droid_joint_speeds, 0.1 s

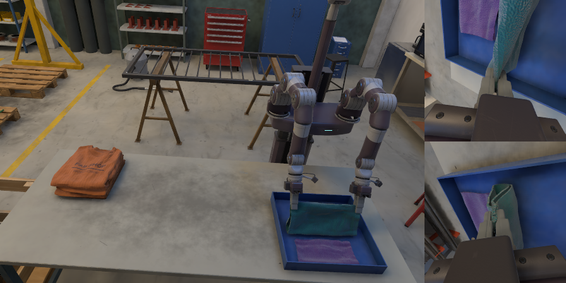R joints -6 43 35 93 0 -20 96, 518 -140 958, 49 5 -87, -87 1 -49, 9. L joints -4 44 33 96 0 -22 -87, 515 157 957, 49 -3 -87, -87 0 -49, 8. Torso joints 876. Base. Camera 1428 -529 1952, -81 -1 -58, -4 100 5

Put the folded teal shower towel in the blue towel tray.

[-0.02, 0.07, 0.05, -0.02, 0.06, -0.05, -0.05, 0.94, 0.00, 0.07, 0.08, 0.00, 0.00, -0.15, 0.00, 0.96, 0.000, 0.000, 0.000, 0.00]
